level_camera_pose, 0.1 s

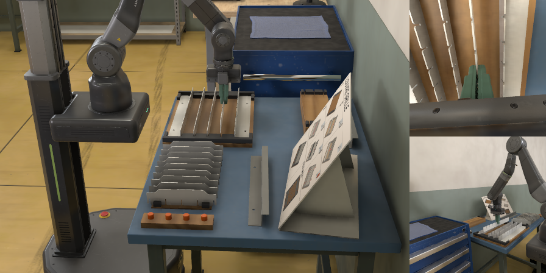R 44 776 1797, 0 100 3, 100 0 -9, 1. Base. Camera 853, -1 45 89, 100 3 0
R511694699500600503600500491001 B500500500

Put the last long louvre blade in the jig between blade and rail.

R511695699500600504600500491000
